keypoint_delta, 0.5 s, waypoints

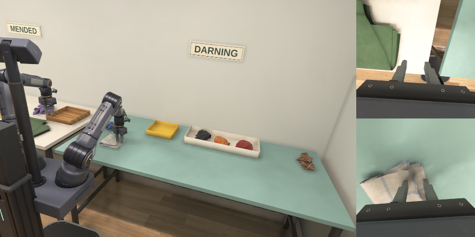R -372 846 1470, -2 100 2, 86 2 -51, 35. L -883 679 1510, 0 100 0, 96 0 -27, 40. Base. Camera 861, 3 40 92, 100 -8 0

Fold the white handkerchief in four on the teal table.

R505503498507500495495499502 L499500500501500501501501500 B500500500
